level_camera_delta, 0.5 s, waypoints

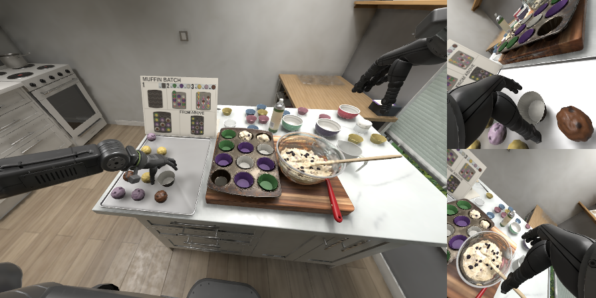R 320 147 310, 0 100 0, 11 0 99, 81, tips 13 -10 103, 18 89 104, 3 90 105, -11 90 102, -24 88 86. L -229 475 342, 0 100 0, -69 0 -72, 81, tips 12 9 104, 20 -88 105, 5 -88 105, -8 -34 55, -18 -33 50. Base. Camera 1440, 0 70 71, 100 0 0

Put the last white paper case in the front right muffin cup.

R500500500 L501514500t500500501i500500500m500500500r500500499l500500500 B500500500
